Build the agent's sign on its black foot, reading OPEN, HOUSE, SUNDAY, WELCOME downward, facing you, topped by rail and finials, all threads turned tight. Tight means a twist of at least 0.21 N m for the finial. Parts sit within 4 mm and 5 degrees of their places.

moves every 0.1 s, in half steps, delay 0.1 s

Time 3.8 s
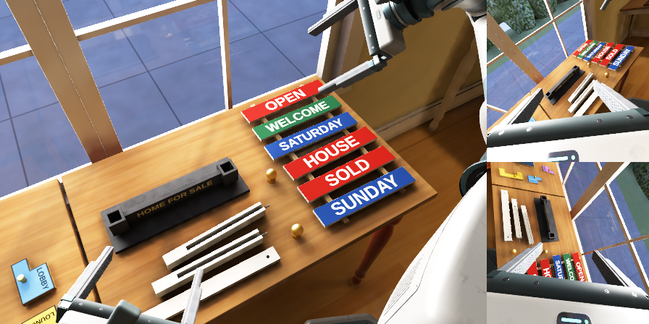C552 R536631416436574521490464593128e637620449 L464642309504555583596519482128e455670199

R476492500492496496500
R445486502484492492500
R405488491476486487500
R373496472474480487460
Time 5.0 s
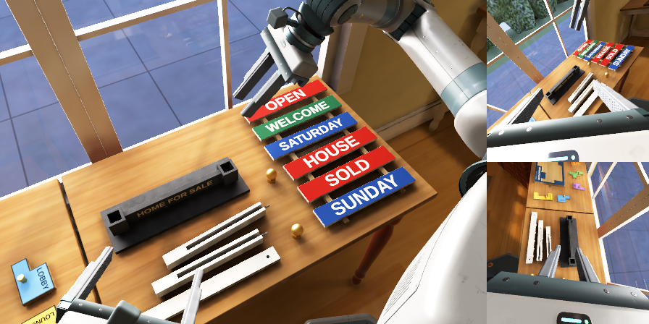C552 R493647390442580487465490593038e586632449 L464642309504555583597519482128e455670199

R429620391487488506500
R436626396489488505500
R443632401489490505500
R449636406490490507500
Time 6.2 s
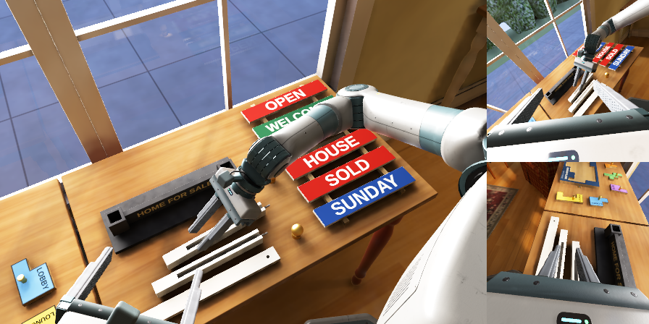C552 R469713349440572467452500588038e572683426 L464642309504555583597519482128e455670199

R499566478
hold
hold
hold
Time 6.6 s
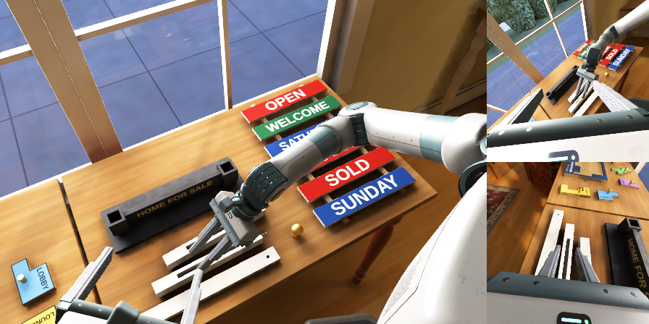C552 R468724345439571465451500587038e574688423 L464642309504555583597519482128e455670199

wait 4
R504496502
hold
hold
hold
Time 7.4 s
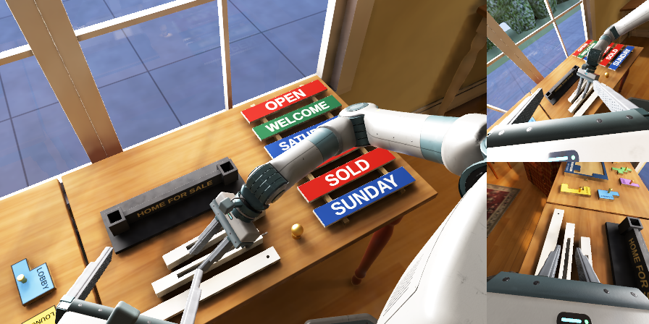C552 R468724346439571465451500587038e574688423 L464642309504555583597519482128e455670199

hold
R499512498
R494526495
R489540491
R486546490
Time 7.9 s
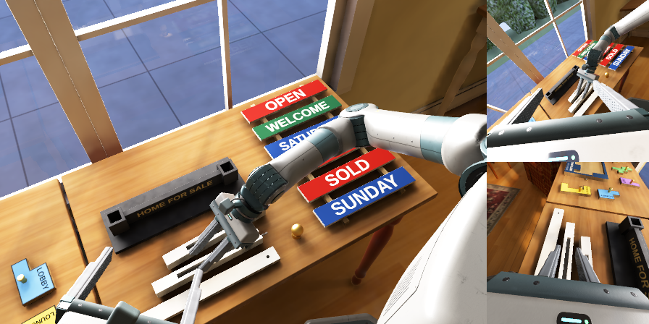C552 R468726345439571465451500587038e574690422 L464642309504555583597519482128e455670199

R486546490
R487540492498500501500
R492526496
R497514500500500503462
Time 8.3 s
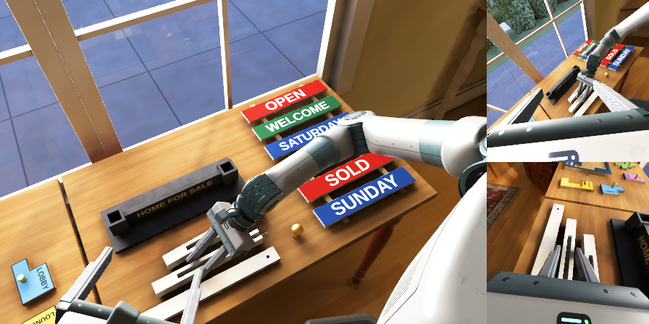C552 R465734344439571465451501587038e573693419 L464642309504555583597519482128e455670199

hold
hold
R503500500500500500500
hold
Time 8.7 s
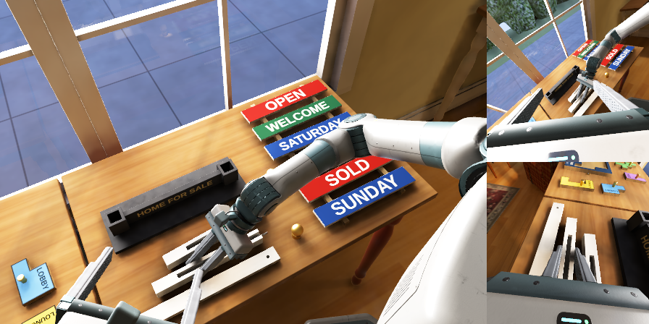C552 R465734344438570465451500587030e574693419 L464642309504555583597519482128e455670199

hold
R503496500
R503472500
R510442500496498501500e492472520
R532408504483492504500e522458546
R562388508466486507500e561448570
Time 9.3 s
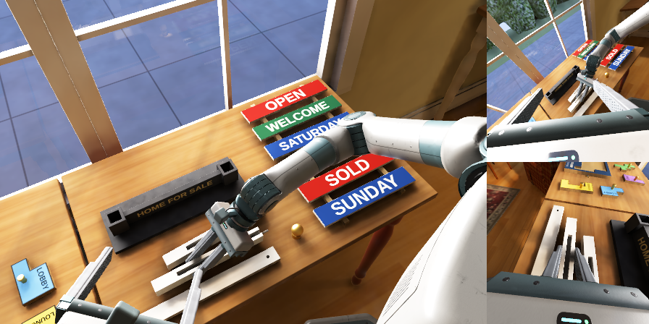C552 R466728344439569462450502586030e574690421 L463642309504555583597519482128e455670199

R583378517446484506500
R588372524431488502500
R570380529421498499500
R546396531416506495500
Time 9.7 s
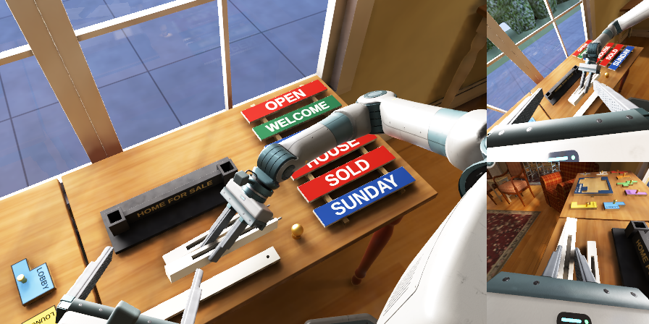C552 R478710347441552439444528578030e590683433 L464642309504555583596519482128e455670199

R521416529414516497500
R499432530414522497500
R485444528416528495500
R474454526417532493500
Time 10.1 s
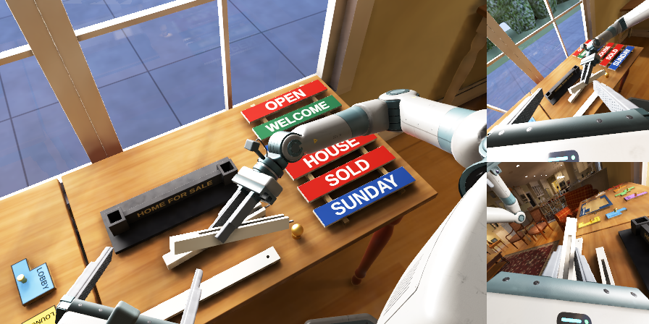C552 R480698351436522427452563561030e602688432 L464642309504555583597519482128e455670199

R466458521417536490500
R456462521420538487500
R447466522422540484500
R438472524423542481500
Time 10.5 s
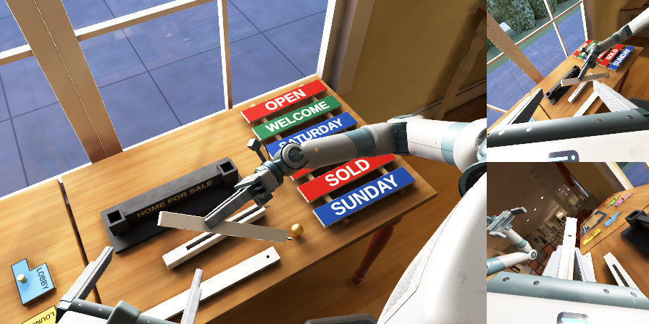C552 R473692354422496437467587536030e607701421 L464642309504555583597519482128e455670199

R427478522425544477500
R421484519427546476500
R412490518428546475500
R407498517429546472500
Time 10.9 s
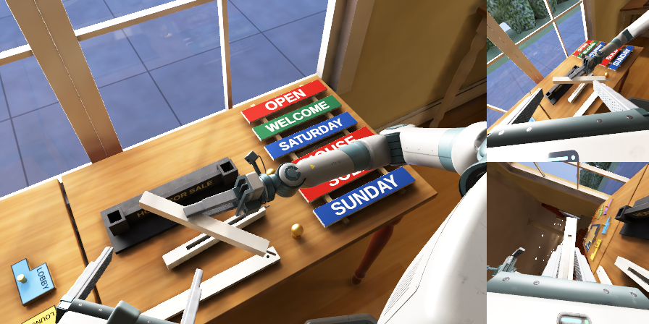C552 R461689357409486462484599503030e599702419 L464642309504555583597519482128e455670199

R402502517433546467500
R397504516435544460500
R397504516439540452500
R397504516442536448500
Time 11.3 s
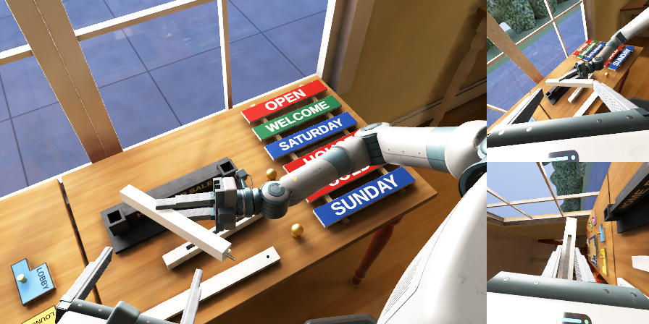C552 R444689361401496490499595468030e580699416 L464642309504555583597519482128e455670199

R403500519444532441500
R409496520445528439500
R416492523446522437500
R421492524445516436500
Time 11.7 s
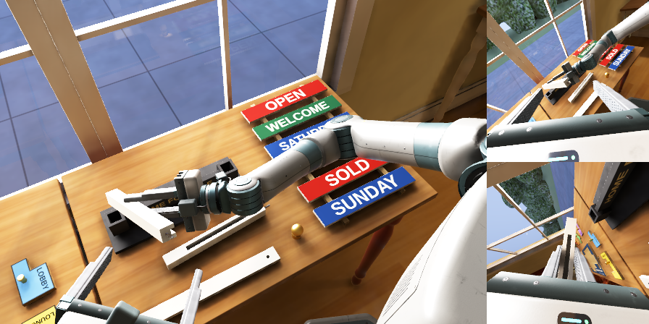C552 R428690364404527503520577440030e558687415 L464642309504555583597519482128e454670199

R428490526444510437500
R434488532442506438500
R445490533439502440500
R456492535437498444500
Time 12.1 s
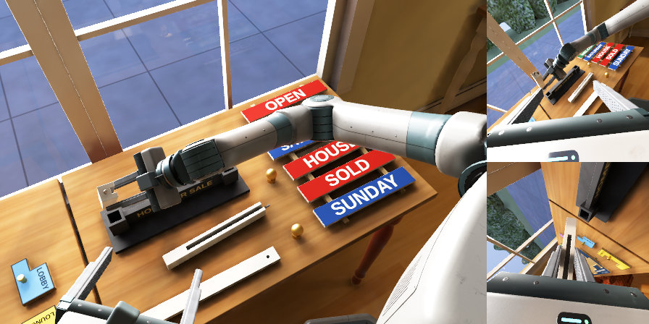C552 R416689369419558494538545419030e543669415 L464642309504555583597519482128e454670199

R470492531437494452500
R483494529442492460500
R493510517456494472500
R500526510471496483500
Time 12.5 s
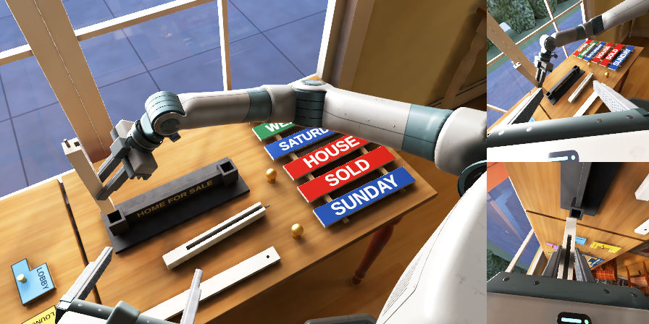C552 R412690374436571471548507412030e537659414 L464642309504555583597519482128e454670199

R502526503
R504518502
hold
hold
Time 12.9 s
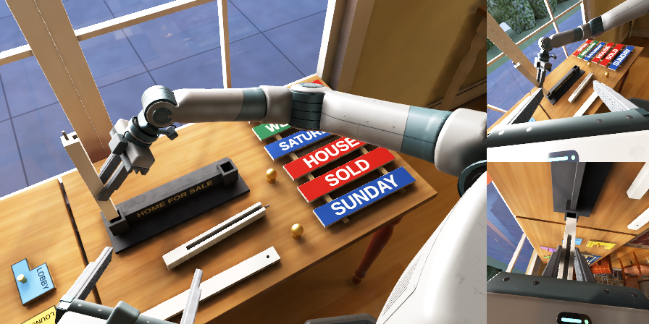C552 R412693375438571466549500413030e536661413 L464642309504555583597519482128e454670199

R503498500
hold
R503498500
R506506501497500500500
R507516503
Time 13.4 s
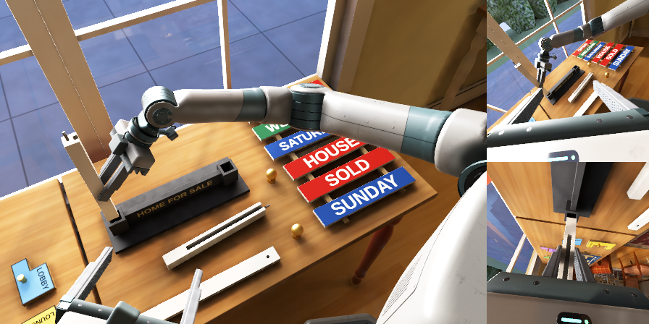C552 R412694375438571466548500413030e536661412 L464642309504555583597519482128e454670199

R507522503
R504524502
R504522502
R504522499
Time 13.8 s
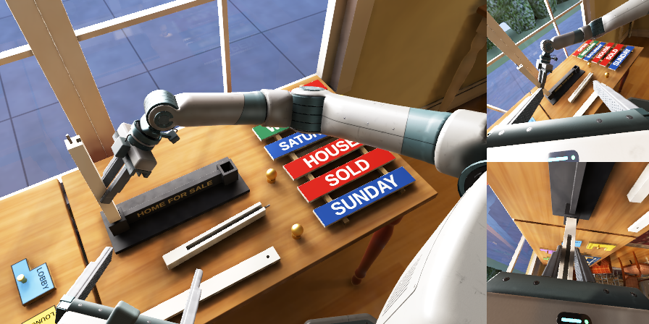C552 R412698375438571465548499413030e537663412 L464642309504555583597519482128e454670199

R504518499
hold
hold
hold
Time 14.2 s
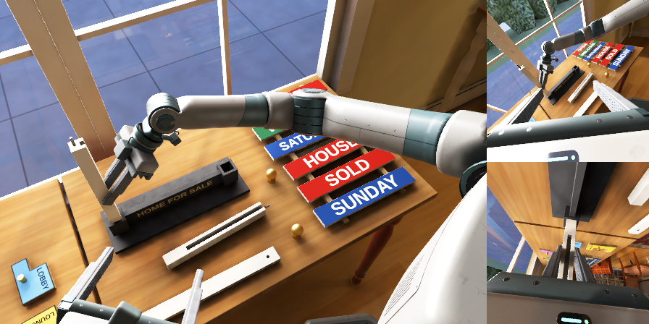C552 R412700375438571465548499412030e537665412 L464642309504555583597519482128e455670199

hold
hold
hold
hold
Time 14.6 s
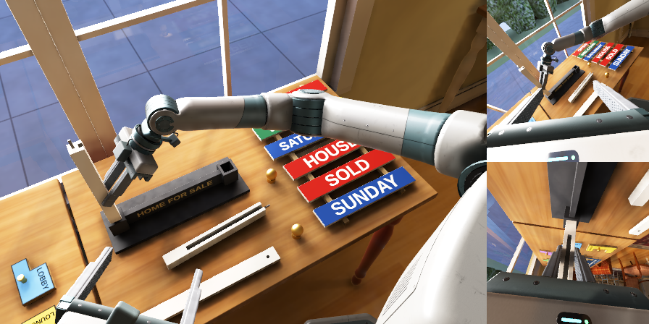C552 R412700375438571465548499412030e537665412 L464642309504555583597519482128e454670199

hold
R504496499
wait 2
R504508499 L493486515494498487500
R504522499 L482472527488494476500
R504530499 L475460542482490464500
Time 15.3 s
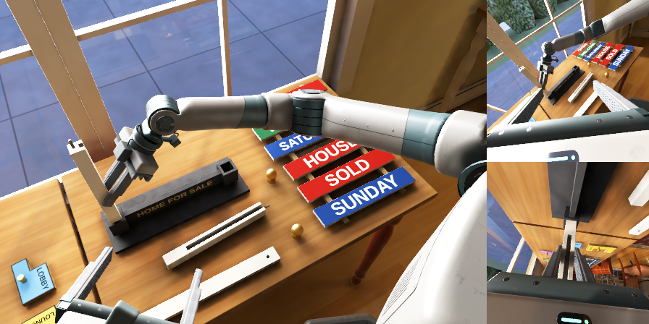C552 R412701375438571466548500412030e538665412 L463641310506556583597516482128e452666201

R503532500e499508491 L476456549478488459500e429434584
R504528499 L478454552477488457500e433444603
R504528499 L487454555472488456460e433450628
R504526499 L509454565464484452460e434438649
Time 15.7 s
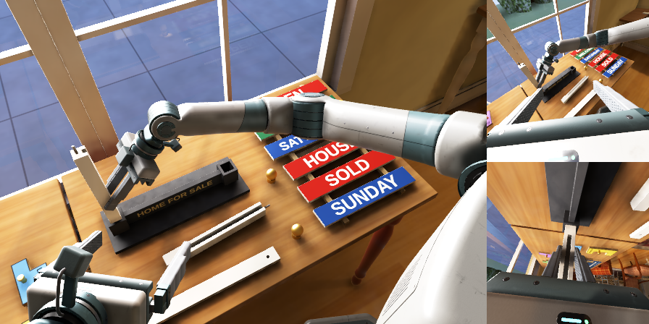C552 R412706375438571465548499412030e538667411 L458635317515563576599492488128e441656215

R504526499 L530454574454480449460e436424667
R504520499 L555464581443474450470e445400666
R504512499500500500526 L572474581433470449500e457378645
L583492576427462451500e473370629
